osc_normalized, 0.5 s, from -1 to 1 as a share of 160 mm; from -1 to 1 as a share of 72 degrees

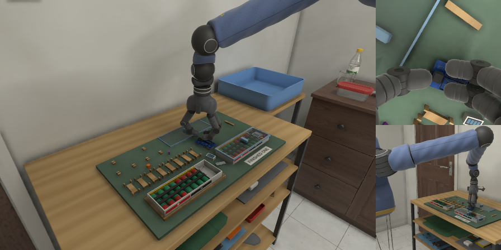R 786 -258 37, 0 0 -100, -89 -45 0, 14, tips 0 -19 159, 15 17 160, -15 17 160. Base. Camera 288 308 520, 61 -61 -50, -70 -71 1

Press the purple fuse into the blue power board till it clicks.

[-0.001, -0.004, 0.052, 0.000, 0.000, 0.000, 0.81, 0.000, 0.000, 0.000, 0.000, 0.000, 0.000, 0.000, 0.000, 0.000, 0.000, 0.000, 0.000]
